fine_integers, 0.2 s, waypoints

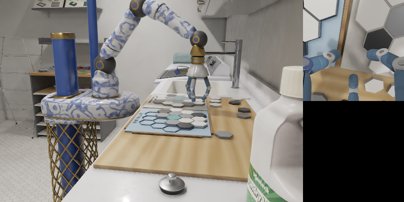R 532 -134 72, 0 0 -100, 29 96 0, 50, tips 0 -33 147, 29 17 147, -29 16 147. Base. Camera 529 -1258 328, -17 96 -24, 98 18 0
53241,-13410,7244,-4674,-31049,26,5039,0,-3312,14718,2899,1660,14688,-2866,1649,14704,0,0,0

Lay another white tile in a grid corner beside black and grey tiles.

60215,-7054,6256,-7970,-30456,-149,5023,0,-3337,14664,2921,1681,14670,-2862,1636,14710,-1,54,1
